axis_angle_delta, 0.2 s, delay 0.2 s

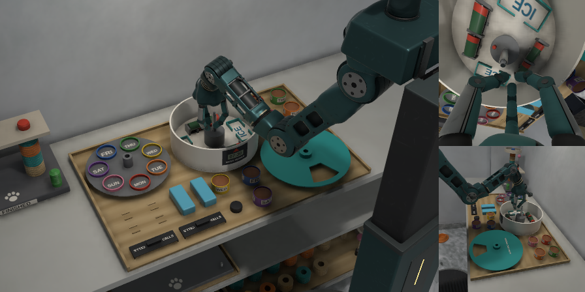R 565 50 125, -4 1 -100, -97 23 5, 13, tips 0 -15 153, 13 8 152, -13 7 152. Base. Camera -566 960 1333, 57 -48 -67, -64 -77 0

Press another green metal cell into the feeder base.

position: 5.9 -1.2 2.3; rotation: -0.09 -0.53 -0.84 2.9; thumb: 0.0 0.0 -0.1; index: 0.0 0.0 0.0; middle: 0.0 0.0 0.0
base: 0.0 0.0 0.0
